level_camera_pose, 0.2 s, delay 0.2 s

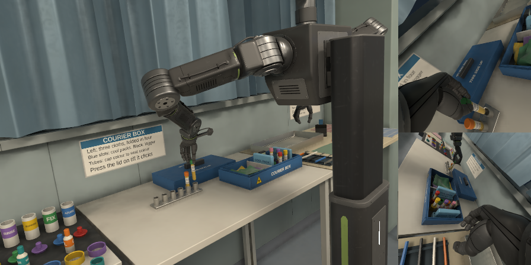R 496 268 1442, 0 100 -1, -100 0 5, 32, tips 13 17 105, 18 62 105, 4 62 105, -11 62 102, -23 63 92. L -59 339 1179, 0 100 1, 20 1 -98, 10, tips 12 -28 104, 17 -49 105, 3 -52 105, -10 -45 102, -23 -47 92. Base. Camera 473, -2 19 98, 99 10 0
R624567610500600499400500505032t500500500i500500500m500500500r500500500l500500500 L485585545500600501520501402010t500500500i500500500m500500500r500500500l500500500 B500500500

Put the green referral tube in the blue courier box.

L489576542500600501520501402000t500487496i500508497m501506498r500501500
